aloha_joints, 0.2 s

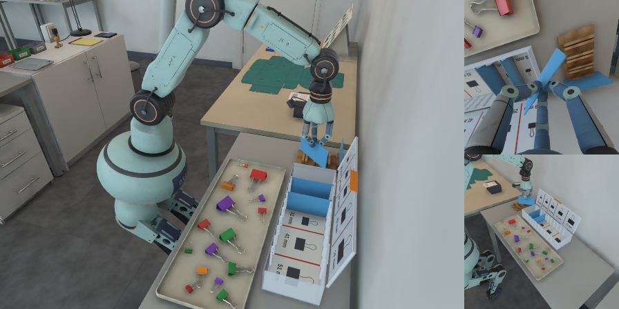R joints 1 17 91 0 59 -41, 501 -13 154, 4 0 -100, 78 63 3, 0, tips 0 -7 146, 5 4 146, -4 4 146. Torso joints 161. Base. Camera 443 -885 714, -19 79 -59, 97 23 0
[0.025, 0.294, 1.587, 0.005, 1.029, -0.710, 0.00, 0.000, -0.007, 0.146, 0.005, 0.004, 0.146, -0.004, 0.004, 0.146, 0.161, 0.000, 0.000, 0.000]

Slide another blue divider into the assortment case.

[0.102, 0.262, 1.643, 0.023, 1.003, -0.951, 0.33, 0.000, 0.024, 0.122, -0.029, -0.017, 0.108, 0.031, -0.018, 0.107, 0.161, 0.000, 0.000, 0.000]
